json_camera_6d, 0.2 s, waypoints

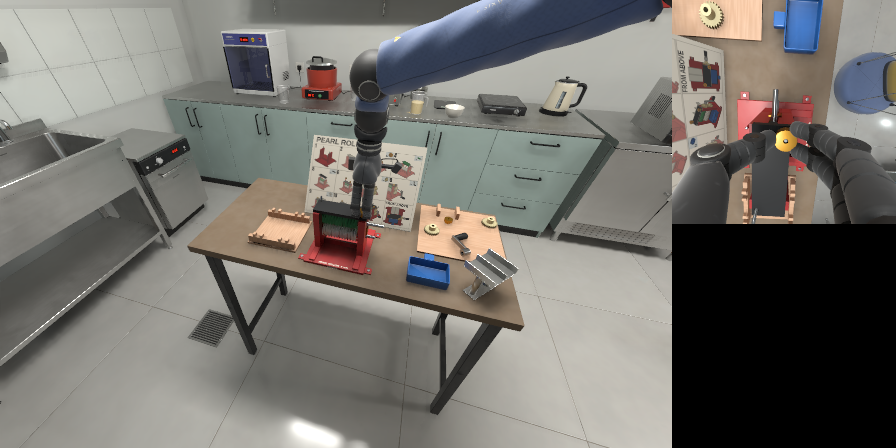R 82 -44 772, 0 77 64, -29 61 -74, 16, tips 0 -21 176, 15 17 177, -15 19 177. Base. Head 2 39. Camera 648, 0 -77 -63
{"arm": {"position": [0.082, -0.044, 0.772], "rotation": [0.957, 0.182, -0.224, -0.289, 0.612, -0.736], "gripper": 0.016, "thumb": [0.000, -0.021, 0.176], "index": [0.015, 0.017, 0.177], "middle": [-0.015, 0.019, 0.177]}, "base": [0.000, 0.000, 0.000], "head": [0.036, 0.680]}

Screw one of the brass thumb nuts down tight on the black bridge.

{"arm": {"position": [0.080, -0.044, 0.771], "rotation": [0.752, 0.423, -0.505, -0.659, 0.479, -0.580], "gripper": 0.002, "thumb": [0.000, 0.004, 0.164], "index": [0.015, 0.000, 0.170], "middle": [-0.015, 0.002, 0.170]}, "base": [0.000, 0.000, 0.000], "head": [0.035, 0.680]}
